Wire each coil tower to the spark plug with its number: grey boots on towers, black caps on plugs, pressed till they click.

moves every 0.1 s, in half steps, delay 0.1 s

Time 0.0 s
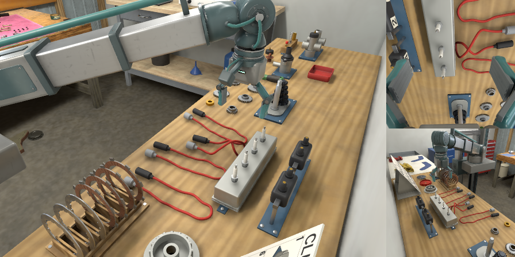C535 R530589397500600500416500554096e506538395

hold
B496500502
B486500507
B472500513
B459500519
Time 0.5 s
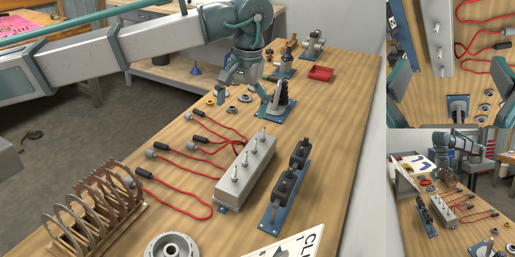C535 R528590397500600500415500553096e505538395

B448500525
B440501529
B435502531
B434504531
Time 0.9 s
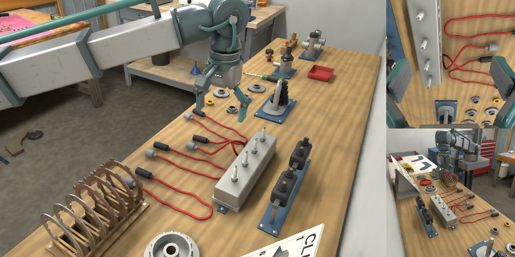C535 R514589391500600500412500547096e492538389

B437505530
B443506528
B453506523
B464505518
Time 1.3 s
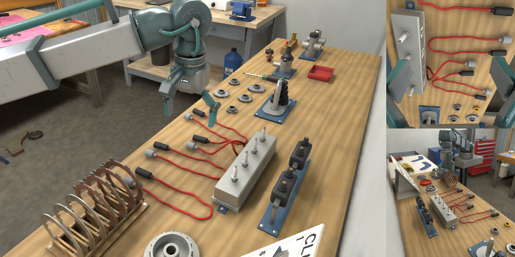C535 R497589385500600500408500539096e475538380

B478503511
hold
hold
hold
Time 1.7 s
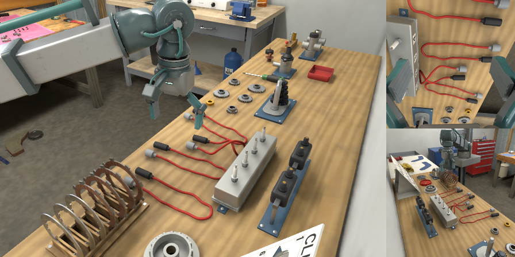C535 R491589383500600500407500537096e468538377

hold
hold
hold
R502502504500498500497
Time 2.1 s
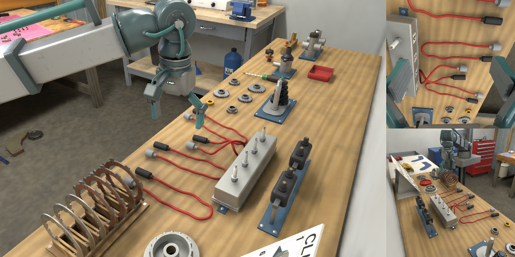C535 R491589383500600500407500537096e468538377

R504508519503492499500
R510518543506484502490
R516530573511474502500
R523540595514466504492
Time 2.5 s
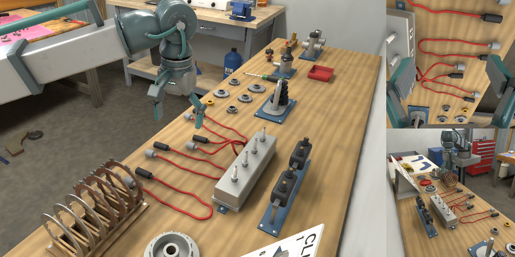C535 R492591387500600502405499532086e469539379

R527546611517458504500
R528548620517456504492
R528550624518454502500
R529550625519454503492
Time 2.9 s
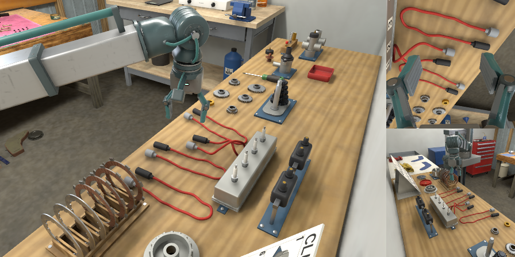C535 R497599407496599511400495507073e476547393

R528550624519454503500
R528550624518454505492
R528550624518454505500
R528550624519454503492
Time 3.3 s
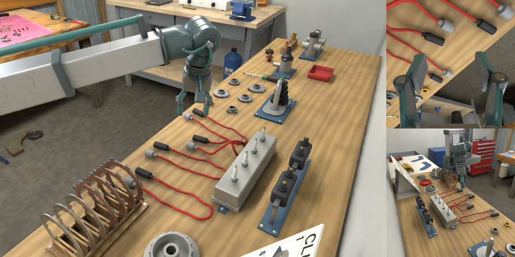C535 R501606424490598518401493484060e482553403

R529550623519454503500
R529550623518454502492
R528548624517454504500
R528550624518454505492
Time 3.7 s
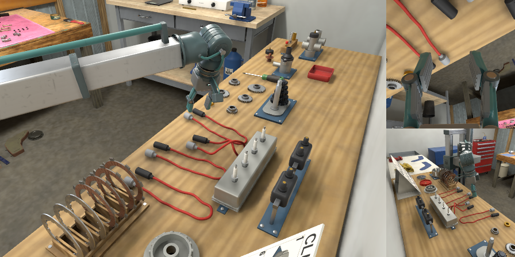C535 R505614443483596524409494459047e491560417

R528550624518454505500
R527550621519454503493
R523554616518458502500
R518556606515462503500
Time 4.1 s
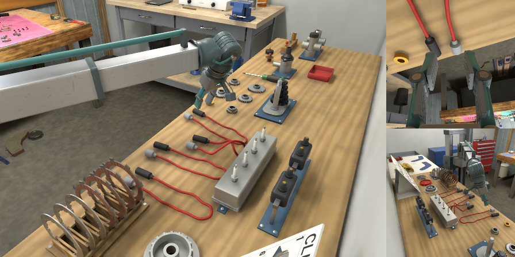C535 R509622463474593527422497437034e501569434

R506556578511474502500
R496552550
R492534523
hold
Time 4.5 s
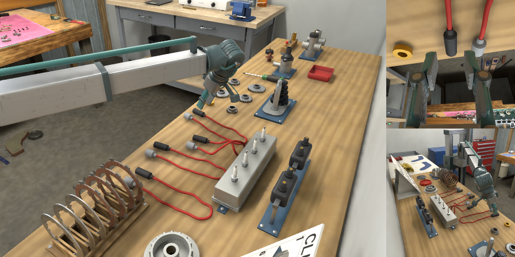C535 R510631476469591528432500426035e506579447

hold
R500502500
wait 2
R495514504
R489530509498498499500
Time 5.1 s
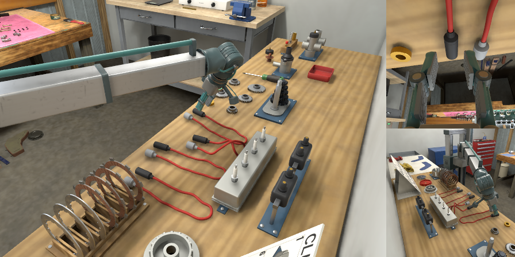C535 R510632476469591529432500426035e506580447

R483544515
R483548515
R486540514
R489532509
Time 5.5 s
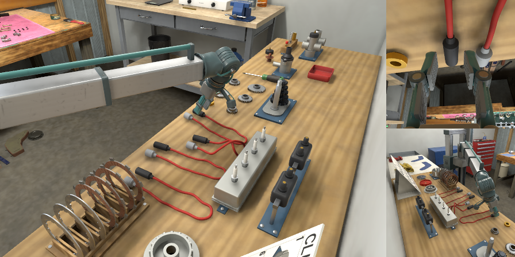C535 R508637478469591528433500426034e504585449

hold
hold
R499502502
R500500500500500500465
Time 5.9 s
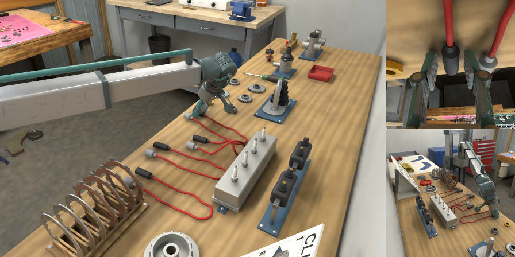C535 R506641479469591528433500426035e503588450

hold
R500500500
hold
hold
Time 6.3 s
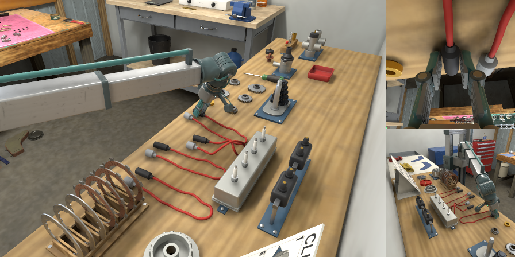C535 R506641479469591528433500426020e503588450

hold
hold
hold
hold
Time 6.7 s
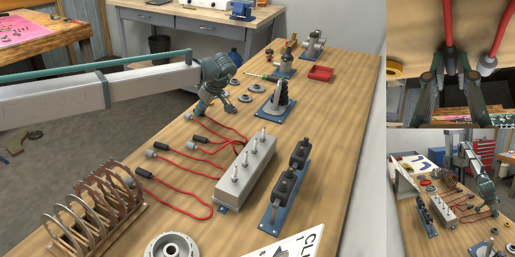C535 R506641479469591528433500426015e503588450

hold
R501482498496500492500
R501462498490500486500
R499438494482498476500
R497428491477496470500
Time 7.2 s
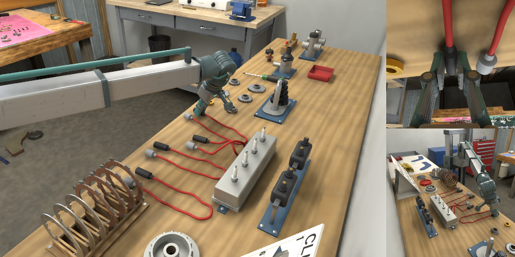C535 R507640479472592526433500426015e501586451

R494428484473496465500
R492432480471496461500
R491436474471496461500
R489436473469496460500
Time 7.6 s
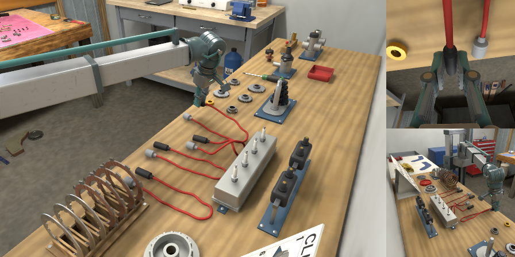C535 R506627476491599511435502424015e489570456

R489438473469496460500
R489438473469496460500
R488438475469494460500
R489440473469494460500
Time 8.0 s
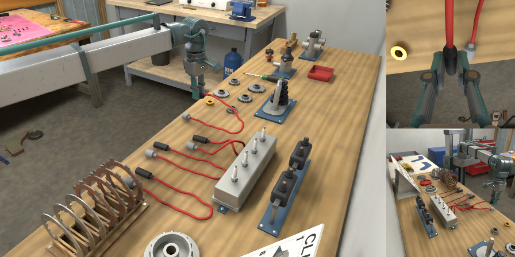C535 R504619473510599497437503423015e479564460

R489442473469494460500
R487446472471496461500
R485458468471496461500
R483466467471496461500
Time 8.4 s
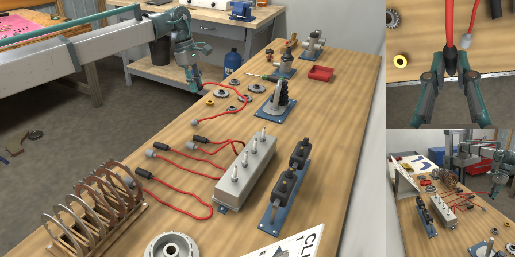C535 R502608468533592480440504420015e463558464

R481476463469496460500
R481480463469496460500
R484484458469496460500
R495484453471496461500
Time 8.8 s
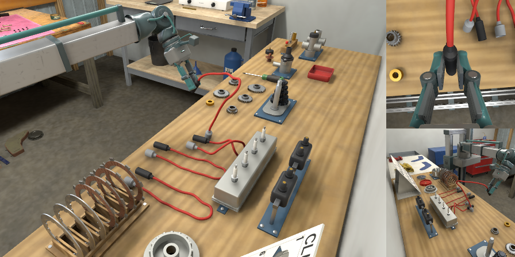C535 R499604462552578466443503418015e450563464

R524488439472496462500
R555492424474496466500
R585500412479496474500
R601504409483496479500
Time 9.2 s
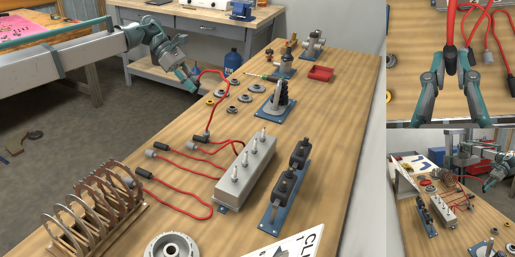C535 R504603452567561457445502416015e448570458

R609506409487498484500
R610508410488498485500
R612510411488498485500
R611508413488498485500
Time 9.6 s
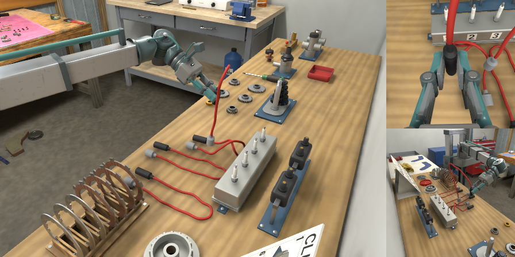C535 R521604438573551454446501416015e461576447

R610510422490498486500
R604512434492498490500
R597514452
R588514469498500496500
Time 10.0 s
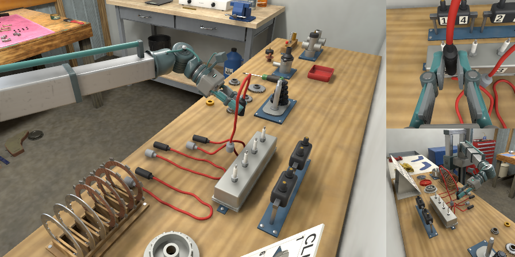C535 R538605426577543452447500415015e475581439

R574512482
R560510489
R539506492
R519504496
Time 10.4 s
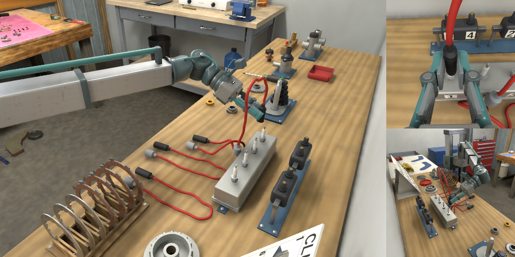C535 R550607423577542452447500415015e485583437

hold
hold
hold
hold
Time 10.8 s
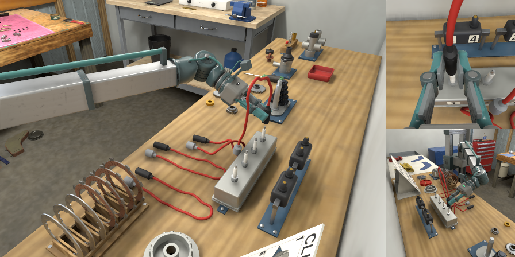C535 R551608422577542452447500415015e486583437

hold
hold
R500510500498500499500
R500520500
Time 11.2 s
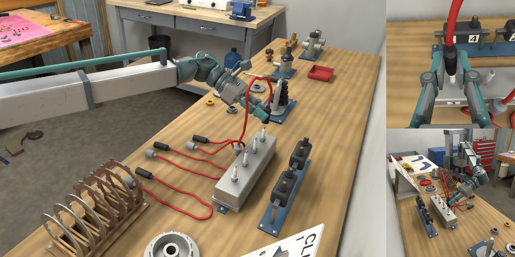C535 R551608422577542452447500415015e486583437

R500530500
R500532500
R500532500
R500532500
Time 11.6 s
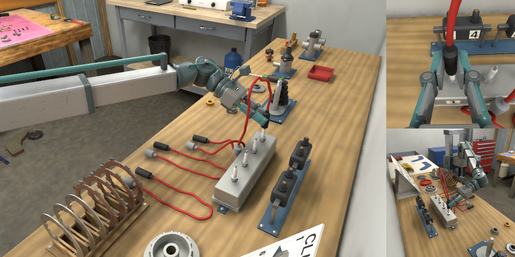C535 R551613422577541452447500415017e486588437

R499532502
R499532502
R499530502
R498530503
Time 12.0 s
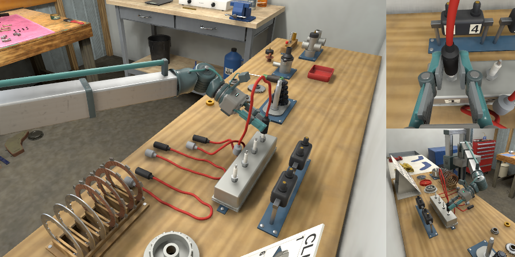C535 R551617422578540451447500415019e486592437

R498536503
R498536503
R498540503
R499546504
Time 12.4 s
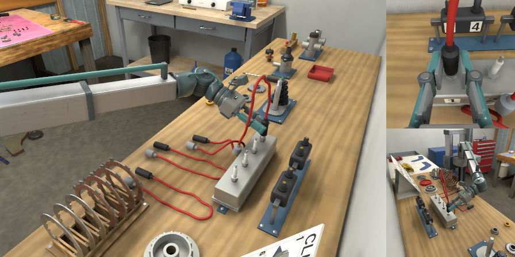C535 R551619422579538451447500415019e485595437

R501546503
hold
hold
hold
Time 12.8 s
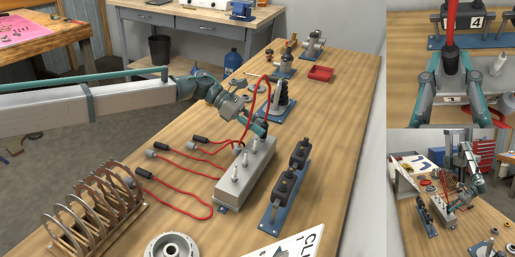C535 R551621422578538451447500415020e486597437

hold
R499512504
R499500504
R499496504
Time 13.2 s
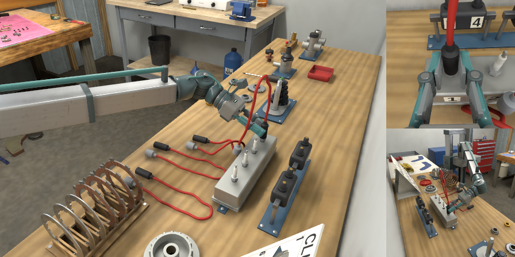C535 R551621422578539451447500415020e486597437

hold
hold
hold
hold
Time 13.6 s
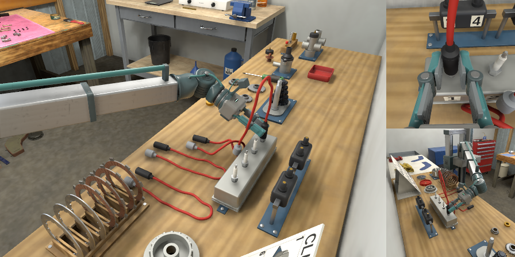C535 R551621422577541451447500415020e486595437

R498498503
R498500503500498500513
hold
hold
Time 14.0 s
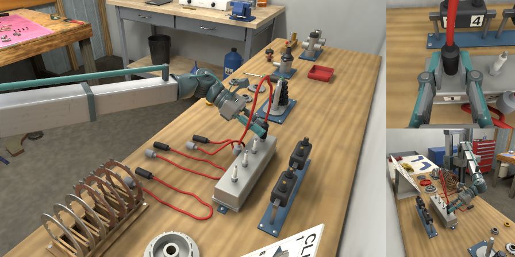C535 R551621422577541452447500415020e486595437

R499500502500500500500
hold
hold
R497500501
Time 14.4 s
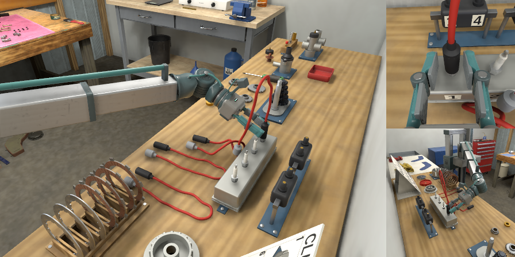C535 R551621422577541452447500415033e486595437

R483492511
R466484518502500501500
R442484514509502508500
R426490499516506516503
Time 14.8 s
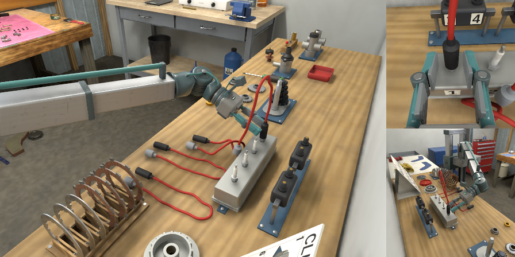C535 R548620424577541452447500415033e484594438

R418500479523508523500
R418510465530510527505
R421516460531510530500
R428516460531510530500
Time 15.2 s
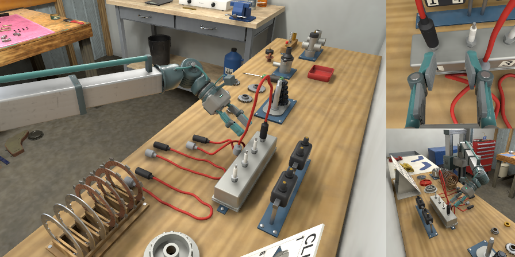C535 R536620421570556455444504418038e475588435

R443512467525508524500
R456510476519506518500
R474506485
R486504493506502506500
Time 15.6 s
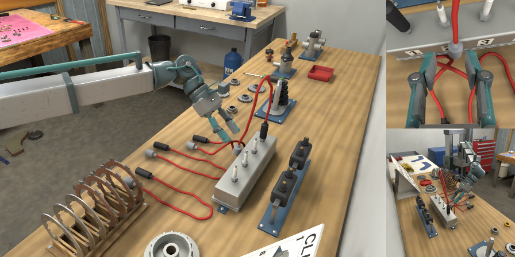C535 R527622416560570461440507421038e471582426

hold
R500500500
hold
hold
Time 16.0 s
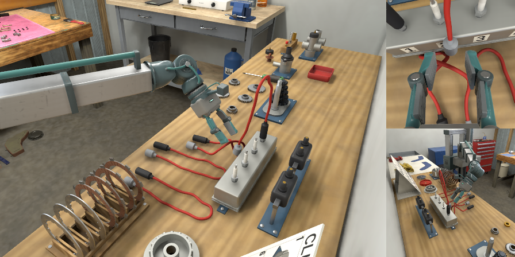C535 R525622415558572462439508421038e471581425

R500500500
R501502498
R506510494499494497500
R513520487501490496500
R524530482499488494500
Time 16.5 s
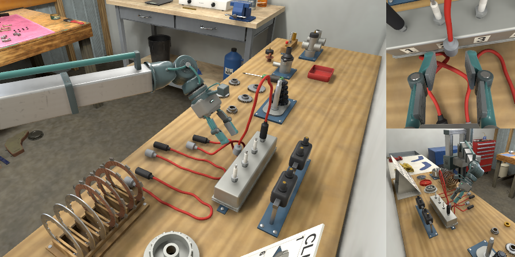C535 R526623415560571463441508420038e470582424

R529536478501490496500
R528534483499492497500
R523528487
R514516493
